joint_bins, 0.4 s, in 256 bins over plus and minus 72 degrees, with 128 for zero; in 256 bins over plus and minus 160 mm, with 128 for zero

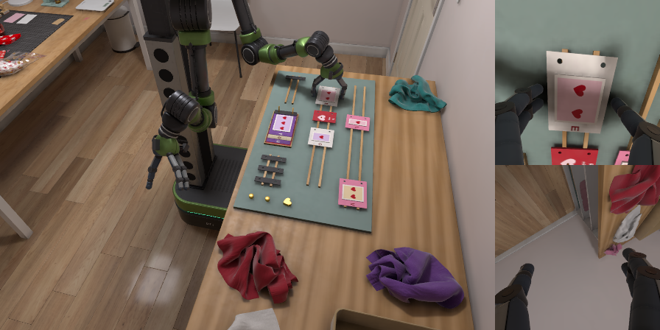R joints 78 5 135 -35 -111 -65, 119 -687 160, 16 -74 -65, 90 -16 41, 126, tips 0 -75 146, 12 74 147, -12 74 147. L joints -27 14 107 -16 -84 -158, 542 15 30, 0 0 -100, 100 -4 0, 100, tips 0 59 145, 12 -58 147, -12 -59 146. Torso joints 584. Base. Camera 546 -1275 985, -19 64 -74, 97 24 -4

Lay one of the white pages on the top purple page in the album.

128 128 128 128 128 128 255 128 128 128 128 128 128 128 128 128 128 128 128 128 128 128 177 128 124 128 128 136 128 128 136 128 128 128 128 128
